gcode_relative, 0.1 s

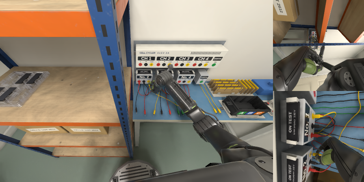R 615 -191 75, 73 49 -48, -15 -57 -81, 0, tips 13 39 123, 16 58 126, 6 45 62, -10 43 56, -22 41 51. L 70 212 48, -6 -75 66, -96 22 15, 10, tips 15 -34 125, 21 -59 126, 4 -59 126, -13 -60 122, -28 -62 109. Base. Head -9 49. Camera 96 -12 610, 65 -10 -75, -15 -99 0

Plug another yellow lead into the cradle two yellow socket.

T1 G91 G1 X2.9 Y0.7 Z0.6 A0.2 B1.7 C-1.2 S0.0
T2 G91 G1 X0.0 Y0.0 Z0.0 A0.0 B0.0 C0.0 S9.8
